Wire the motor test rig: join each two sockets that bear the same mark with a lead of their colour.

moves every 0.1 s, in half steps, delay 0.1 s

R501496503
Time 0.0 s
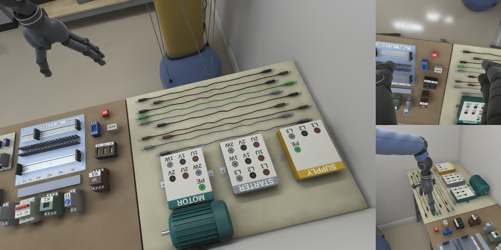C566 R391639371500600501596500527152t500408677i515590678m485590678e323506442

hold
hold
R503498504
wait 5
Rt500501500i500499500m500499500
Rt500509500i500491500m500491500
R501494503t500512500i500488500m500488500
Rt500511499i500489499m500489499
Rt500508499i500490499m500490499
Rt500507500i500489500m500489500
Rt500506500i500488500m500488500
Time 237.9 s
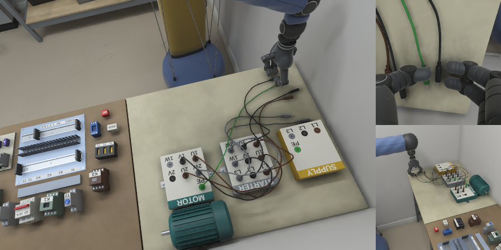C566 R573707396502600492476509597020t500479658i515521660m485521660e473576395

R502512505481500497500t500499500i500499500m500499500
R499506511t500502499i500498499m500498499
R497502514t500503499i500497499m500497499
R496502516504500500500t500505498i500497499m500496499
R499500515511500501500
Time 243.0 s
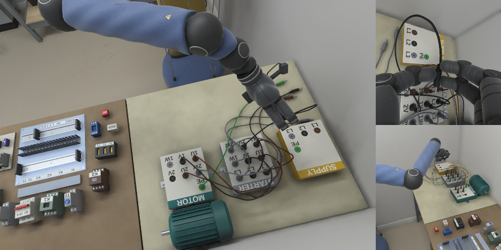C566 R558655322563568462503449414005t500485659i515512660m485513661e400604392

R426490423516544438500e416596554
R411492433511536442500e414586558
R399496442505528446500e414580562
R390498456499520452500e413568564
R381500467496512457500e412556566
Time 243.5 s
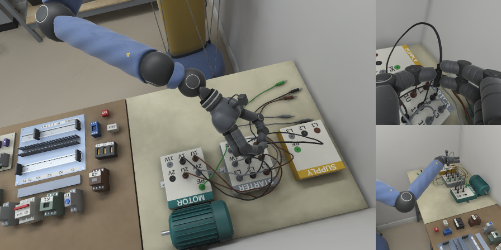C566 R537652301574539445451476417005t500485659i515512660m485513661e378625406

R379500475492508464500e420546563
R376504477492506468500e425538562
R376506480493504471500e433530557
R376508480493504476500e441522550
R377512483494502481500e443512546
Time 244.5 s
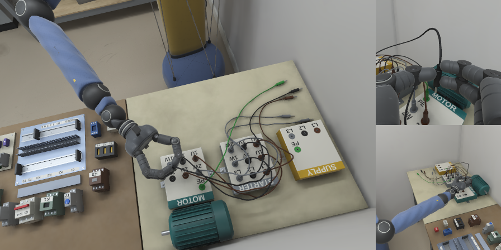C566 R475663289577505437437495423005t500485659i515512660m485513661e344636432

R487590499e528540506
R496570503e528534504
R501542503e521524500
R501516503e512512500
Re507504499
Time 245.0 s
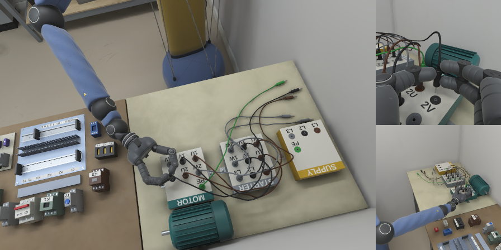C566 R471685288577504437437495423005t500485659i515512660m485513661e349645434

hold
hold
hold
hold
hold
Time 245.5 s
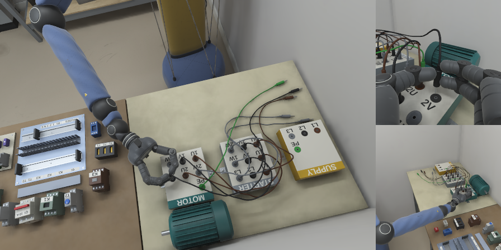C566 R471685288577504436437495423005t500485659i515512660m485513661e349645434

R503494504
hold
hold
hold
hold
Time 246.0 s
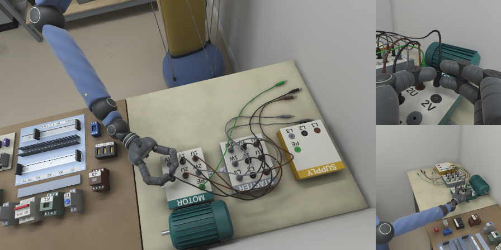C566 R471685288577504436437495423005t500485659i515512660m485513661e349645434

R500506500499500502500
R498514499
R500516500501500503500
R499512502
R502506501
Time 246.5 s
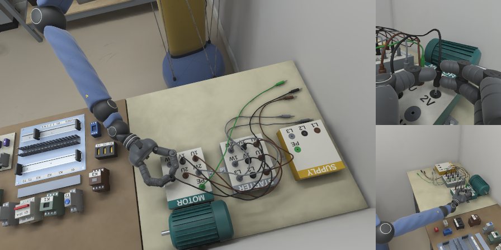C566 R471688287577506436437495423005t500485659i515512660m485513661e350645434

R504504502
R501502503
R498502504
R498500504
hold
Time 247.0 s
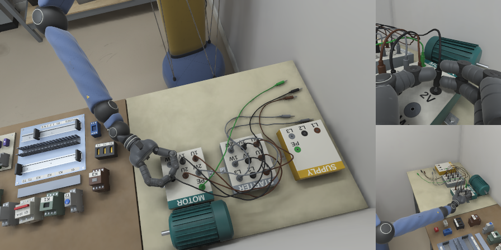C566 R471690287577506436437495423005t500485659i515512660m485513661e351646434

hold
hold
R500502504
R499506506
R499510506
R500510504501500503500
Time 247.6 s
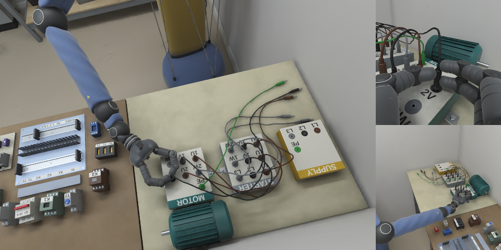C566 R470691288577506436437495423005t500485659i515512660m485513661e351647434

R501510503
R501510503501500503500
R501516503
R501518503503500504500t500505497i500496498m500495497
R503520504
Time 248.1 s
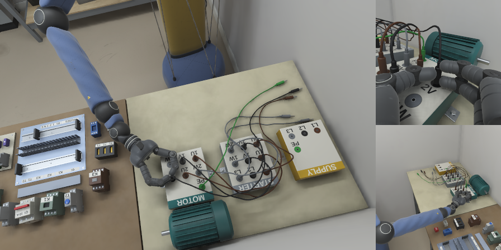C566 R470694288577507436437494423004t500485659i515511660m485513661e352647434

R502520505
R502522505t500507496i500495498m500495497
R502522505504500502500
hold
Rt500508495i500494497m500493496
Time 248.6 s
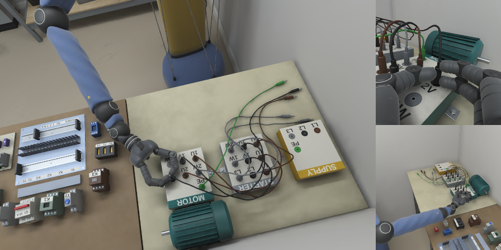C566 R470694288577508436437494423004t500485659i515511660m485512661e352647434

R502520505t500506496i500495498m500495497e502500496
R503508504t500502499i500498499m500498499
R504498502t500499500i500501500m500501500
R504496502t500498500i500502500m500503500
Rt500496500i500504500m500504500
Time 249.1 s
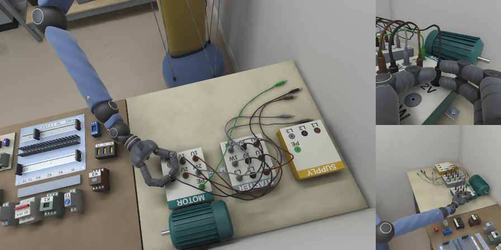C566 R470694288577509437437495423005t500485659i515511659m485512660e351646433

Rt500495500i500506501m500506500
R501494507t500492500i500511501m500510500
R485486519t500495500m500510500
R468474530i500505501m500508500
R455448541m500501500
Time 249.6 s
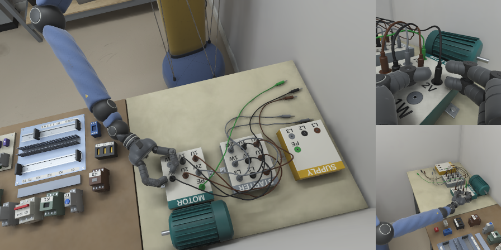C566 R468693290577510436437495423023t500477659i515521660m485523660e349645434

R455418544497498501500m500498500e431452526
R479398548495496509500e432434515
R510390549492492518500e444424501
R546402553488484530500
R574422557484478541500
